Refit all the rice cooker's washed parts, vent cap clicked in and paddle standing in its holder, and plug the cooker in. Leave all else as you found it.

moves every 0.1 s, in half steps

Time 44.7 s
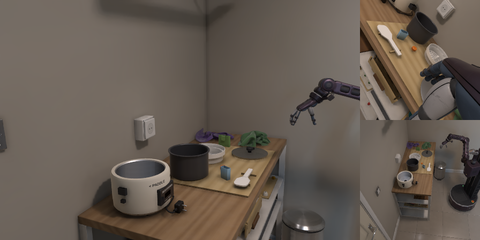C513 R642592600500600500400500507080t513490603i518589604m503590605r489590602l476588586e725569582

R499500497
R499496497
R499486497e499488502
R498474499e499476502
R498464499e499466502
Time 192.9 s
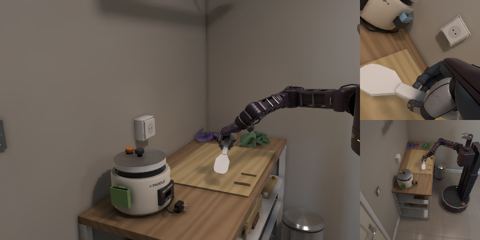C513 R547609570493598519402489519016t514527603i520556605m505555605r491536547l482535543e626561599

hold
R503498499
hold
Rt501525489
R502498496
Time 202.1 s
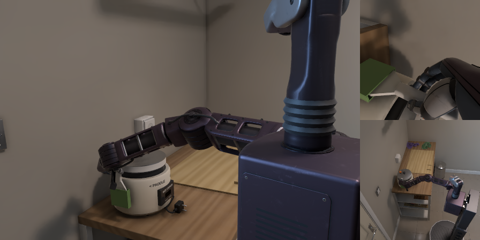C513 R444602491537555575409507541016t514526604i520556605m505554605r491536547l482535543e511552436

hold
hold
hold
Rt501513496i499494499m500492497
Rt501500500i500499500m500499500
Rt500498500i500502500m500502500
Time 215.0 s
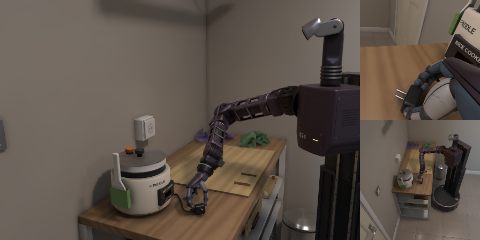C513 R512641504514590458405499468036t513515605i519563605m506563605r491536547l482535543e549576588

hold
R502502496
Rt501513497i500494499m499494498
Rt502524494i499489498m499489497r500500501
Rt503533488i499484496m499484495
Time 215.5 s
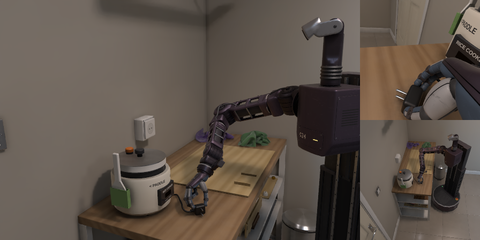C513 R513641503514589457405500468035t513516604i520563605m505563605r491536548l482535543e549576588

Rr500501500
R501496498t503533489i499483496m499483495
R500478500i498483496r500500499
R498458504498502499500r500500499
R496454518492510494500
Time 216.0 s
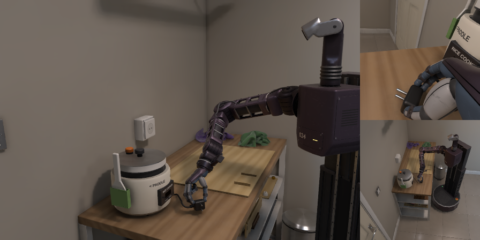C513 R512635504514589456405500469034t513516605i519563605m504563605r491536547l482535543e549574590

R490460535486516487500
R488468545483522485500
R485474550481524484500
R487478551480526482500
R486478549480526482500
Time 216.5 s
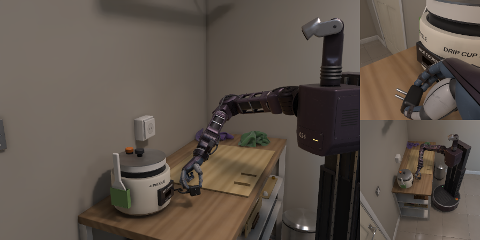C513 R508628517516577438401512490034t513516605i519563605m504563605r491536547l482535543e556568599

R487480547478526481500
R488480543480526482500
R488480543480526482500t502533488
R488482543480526482500
R488482543480526482500
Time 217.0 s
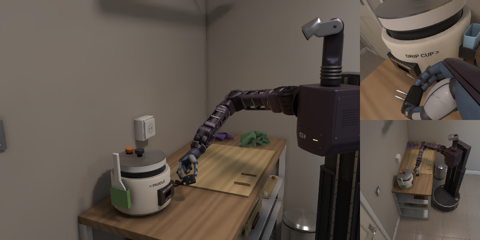C513 R504622528511561421405529509034t512516604i519562605m504563605r491536547l482535543e564564606

R489482541480526482500
R490482540479526483500
R490482540479526483500
R490482540480526482500
R490484540480526482500
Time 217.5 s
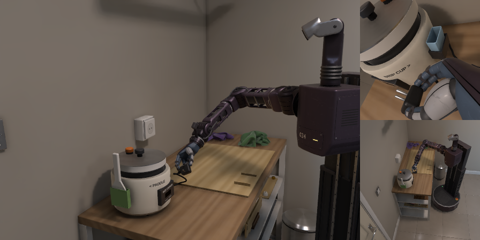C513 R501617540499543410415547524034t511516604i519562605m504563605r491536547l482535543e570560610

R491484538480526482500
R493482539480526482500
R493482539480526482500
R491482538480526482500
R492482536480524482500
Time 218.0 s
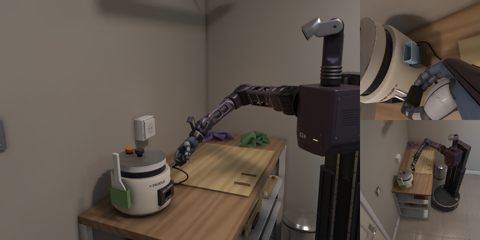C513 R497612550482526405432566531034t511516604i519562605m504563605r491536547l482535543e576558613

R491482538480526482500
R491482538480526482500
R492482536480526482500
R492482536480526482500
R491482538480526482500
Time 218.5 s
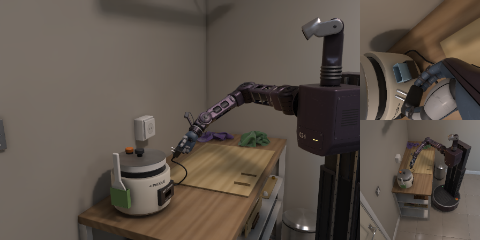C513 R494607561462513408452582531034t511516604i519563605m504563605r491536547l482535543e580556615

R491480538480524482500
R491480538480524482500
R490480540480526482500
R489480537480526482500t505533488e511500505
R488478539480526482500e511500505
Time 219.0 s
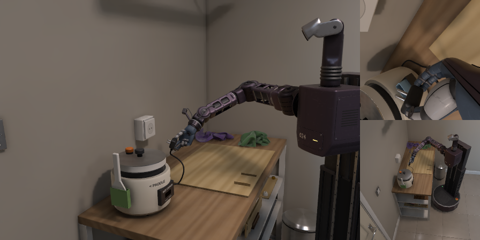C513 R490601573443504418474594522034t512516604i519563605m504563606r491536547l482535543e584554616

R489476541480526482500e511498505
R489476541480526482500e507496503
R489476541480524482500e505498503
R488476543482524483500
R488476541482524483500
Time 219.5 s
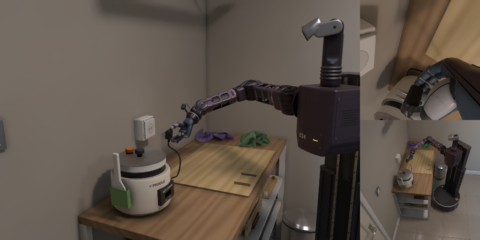C513 R487595585426501433494600508034t512516604i519563605m504563606r491536547l482535543e586553616

R489480532484520486500
R493486523489514490500
R497492512
hold
R501498498500500500500
hold
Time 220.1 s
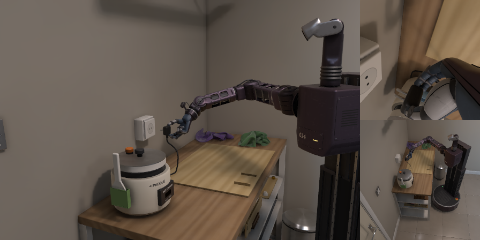C513 R485593590420501439501600501034t512516604i519563605m504563606r491536547l482535543e586553616

R498498499
R481496509501494498500
R463496518500488496500
R457496517500488496500
R460496514499490497500
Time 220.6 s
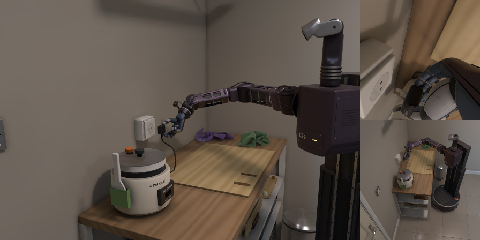C513 R477592594425503434503600501034t513516604i519563605m504563606r491536547l482535543e578555614

R471496511501494498500
R481496509
R486498507500500500500
R489498506
R489498504
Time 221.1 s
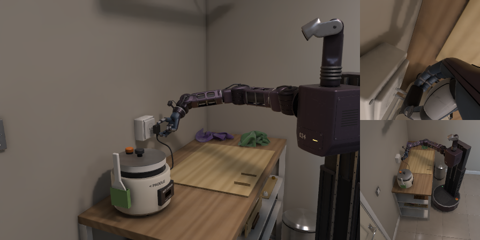C513 R472592596427503432504600501034t513516604i519563605m504563606r491536547l482535543e570558610

R492498503
R492498503
R491498505
R489498506
R485498504
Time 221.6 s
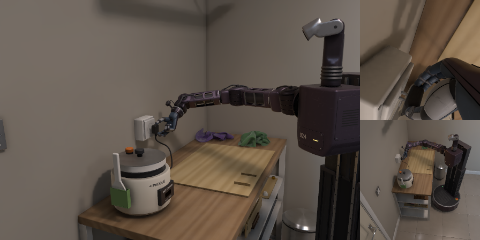C513 R470592598427504432504600501034t511517604i519563605m504563605r491536547l482535543e567558608

hold
Rt506532489m501482494
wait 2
Rt502517496i499491498m500491497
Rt499500500i499500500m499500500
Rt500498500i500502500m499502500
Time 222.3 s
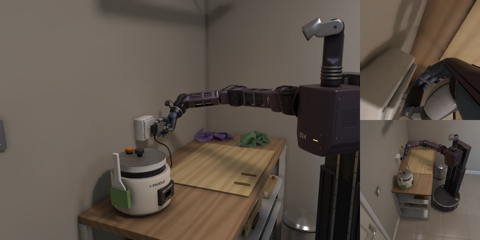C513 R469592598427504432504600501036t511516604i518564605m505565605r491536547l482535543e565559607

R496498498t500496500i500504500m500504500
Rt501489500i501509500m500509500r500500501l500500501
Rt501491500i501509500m501509500r500500503l500499503
Rt502495500i501503500m501509500r500498505
Rm501506500r500499503l501499504
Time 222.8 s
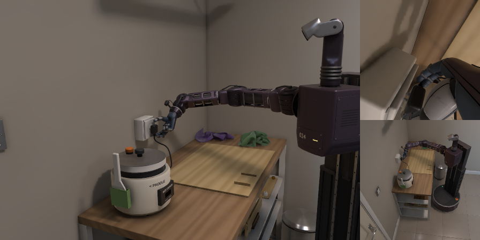C513 R468592598426503432504600501055t512506604i519574606m505574605r491535550l482534545e565559607

Rt501501500m501504500r500498503l501499503
Rm501499500r500499503l500499503
R510498494m500495500
R524498487r500500502
R532498484m500497500l501500501
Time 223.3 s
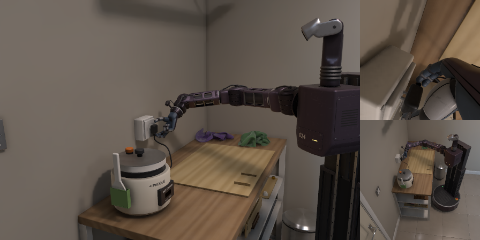C513 R469592597426504432504600501053t513507604i520572606m506574605r492534554l482532549e568558609

R533498482m500498500
R525498485
R512500493
hold
hold
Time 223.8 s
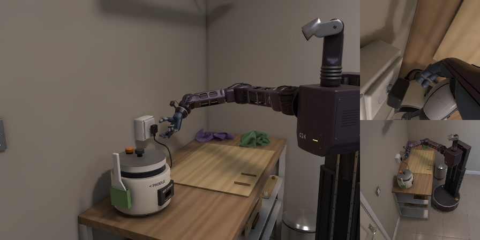C513 R475592595426504432504600501052t513507604i520572606m506572605r492534555l482532550e573557612

hold
hold
R503498495500508500500t500505500i500496500m500495500
R503498493500518500500
R503498493502524501500t500505500i500496500m500495500
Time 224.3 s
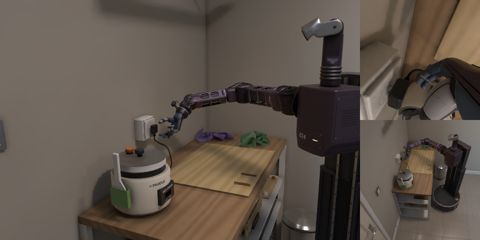C513 R475592594421504439504600501044t513511604i520569606m506567605r492534555l482532550e575556613

R503498493501526503500t500504500i500495500m500495500
R504500491499528502500t500504500i500495500m500495500
R504500491500528500500t500504500i500495500m500495500
R503498488502528501500t500504500i500495500m500495500
R503498488501528503500t500504500i500494500m500495500
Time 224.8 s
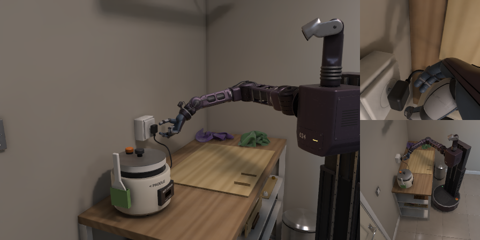C513 R475592593408502461502600501031t513517604i520561606m506559605r492534555l482532550e580554615

R503498488499530502500t500504500i500494500m500495500
R502498490500530500500t500504500i500494500m500495500
R502500490500528500500t500504500i500494500m500495500
R502500490499528502500t500504500i500494500m500495500
R502498490499528502500t500505500i500494500m500495500
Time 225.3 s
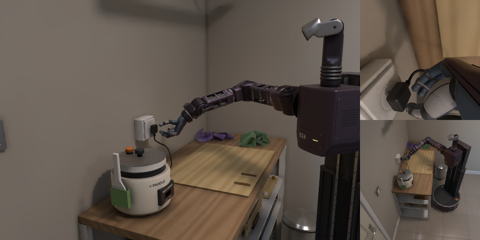C513 R476592592401501486501600500016t513522605i520551606m505552605r492534555l482532550e581554615

R500498491499528502500t500505500i500494500m500495500
R500500491502528501500t500505500i500494500m500494500
R500500491502528501500t500505500i500493500m500494500
R499498493499522502500t499505500m500494500
R497498496499514502500t499505500
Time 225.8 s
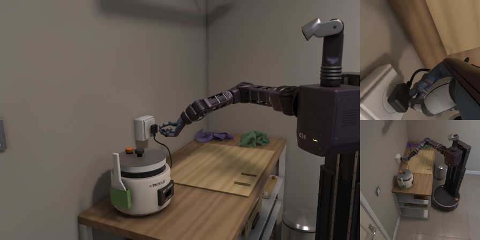C513 R475592591400500509500600500000t513530605i520543606m506543606r492534555l482532550e577556613

R493498501t500505500
R489498504500502500500t500505500
R489500504t500503499i500498499m500498499
R489500504t501510496i499495498m499495497r500500499l500501499
R489498504t501510496r500500497l500500498
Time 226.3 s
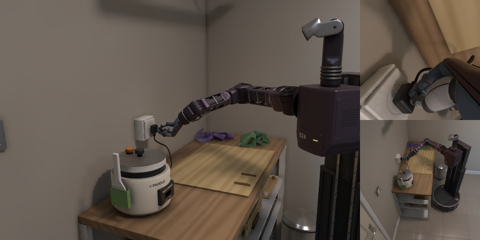C513 R473592592401500511500600500000t512535604i520540605m505541605r492534555l482533549e574557612

R487498505t501504499i499499500m500498499
R479498508r500500498l500500498
R474500508t501504499r500500498l500500498
R469500510r500501498l500501498
R465500512i501501500
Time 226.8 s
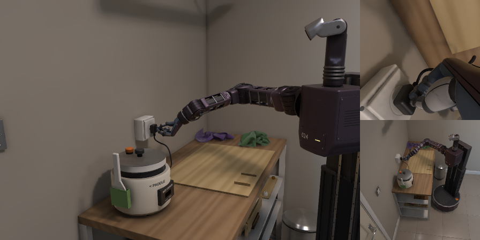C513 R472592593401501511501600500000t511533605i518538604m506541605r492534551l482533546e573557611

R465498512t502508497i501500500m499498498r500501500l500501500
Rt503515494i500497499m499494497
Rt503523489i498493496m499491494r500501499l500500499
Ri498494497r500500498l500501498
R465494512r500500498
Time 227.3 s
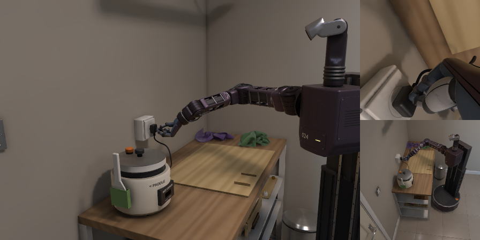C513 R472593593401501511501600499000t510536603i518535603m503539604r492535550l482534545e572558611

R463492513t505520491r500500498l501501498
R459490516m501492496r500501498l500500498
R491506500500500500500l500500499
R490508502i499497498
Rm498491494
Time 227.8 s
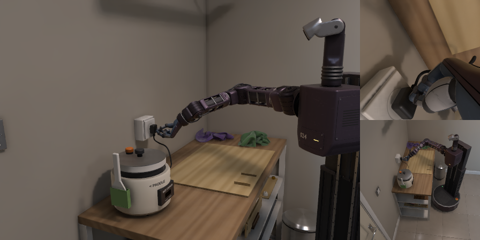C513 R472594593401501512501600499000t511537603i518534602m507541605r492536548l482535543e573557611

Rt504519491
R488500503501500498500t504518491i500498499m497491494
hold
R484498506i499497499
R480496510i499498499
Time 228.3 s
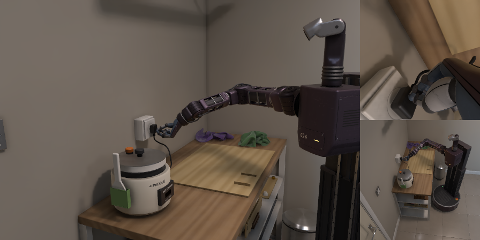C513 R471594593401502512502600499000t512537603i519534602m507542605r492536548l482535543e573558611

R475496510t503516493m497491495
R472496513
R466494515t503518491i498498499m497490494
R463494518502500501500
R458492520t504518492
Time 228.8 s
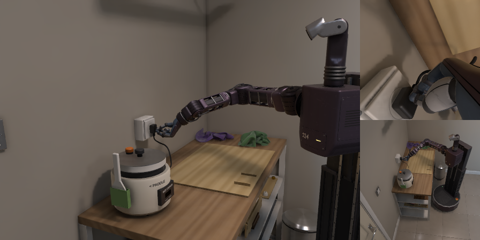C513 R471593594401502512502600500000t511537603i517534602m507542605r492536548l482535543e572558611

R453492520i499497499
R455488521501500503500
R489508504500500500500
hold
Ri499496498
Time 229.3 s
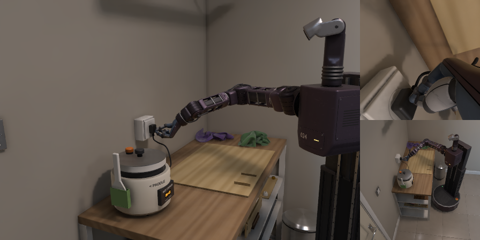C513 R470594593401502512502600499000t510537603i517532602m507543605r492536548l482535543e572558611

hold
hold
R505498494i500499499
R526492483500500500500t504511495i501506502m498495496r500500501l500500501
R549488472t502492500i503517503m499508499r500498503l500500503
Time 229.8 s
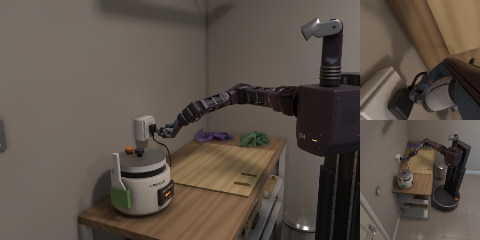C513 R474594592401502512502600499000t511539602i519538604m507544605r492536548l481535544e574557612

R568484464t501477502i502526503m499520500r500499505l500499504
R582484457t502475502i502522501m499520500
R588488455i500515499r500500502
R588492455r500499503l501499503
R582492457499500497500t500497500i499504500r500499503
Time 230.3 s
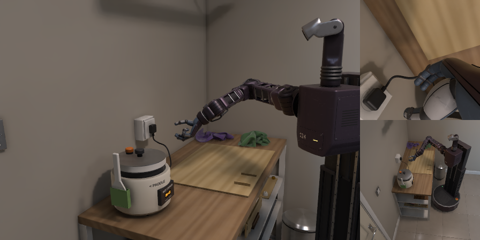C513 R494591582401502512502600500038t513514604i520564605m506565605r492534553l482533548e584552616

R568494464r500500502
R550496473
R527498484
hold
hold
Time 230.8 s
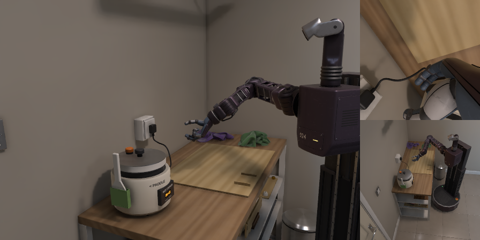C513 R505590576401503512503600499040t513513604i520566605m506565605r492534555l482533550e589550617

hold
hold
hold
hold
R499500497
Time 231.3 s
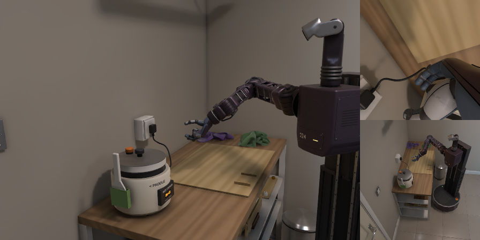C513 R505590576401503512503600499040t513513604i520566605m506565605r492534555l482533550e588550617

hold
hold
hold
hold
hold
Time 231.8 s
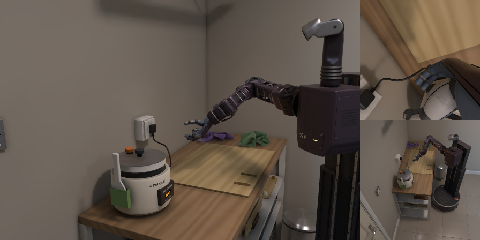C513 R505590576401503512503600499040t513513604i520566605m506565605r492534555l482533550e588550617

done
